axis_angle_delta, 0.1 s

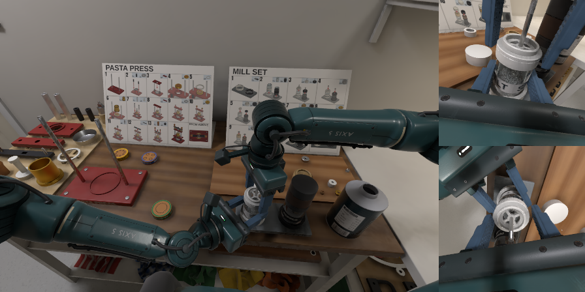R 363 -181 101, 0 0 -100, 100 5 0, 64. L 363 -181 55, 34 -92 -18, -94 -35 0, 51. Base. Camera 112 -22 493, 74 -20 -64, -26 -97 0

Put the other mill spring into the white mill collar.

right position: 0.0 0.0 0.0; rotation: 0.12 -0.13 -0.98 0.3
left position: 0.0 0.0 0.0; rotation: -0.22 0.96 -0.16 0.2; gripper: 4.2
base: 0.0 0.0 0.0
